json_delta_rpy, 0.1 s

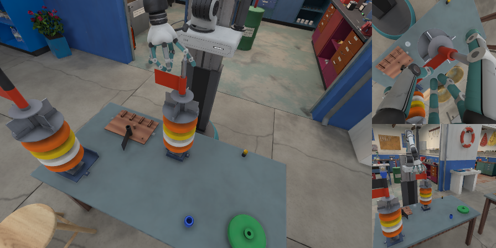R 515 10 557, 7 25 -96, 100 -5 6, 14, tips 0 -15 146, 96 -31 142, 10 12 147, -9 12 146, -103 -33 138. Base. Camera 1075 279 913, -64 -19 -74, -37 93 8

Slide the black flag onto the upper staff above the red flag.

{"arm": {"position": {"x": -0.1, "y": -5.3, "z": 2.1}, "grip": 0.12, "index": {"index_x": 2.7, "index_y": -1.1, "index_z": -2.4}, "little": {"little_x": -3.4, "little_y": -0.8, "little_z": -2.6}}}
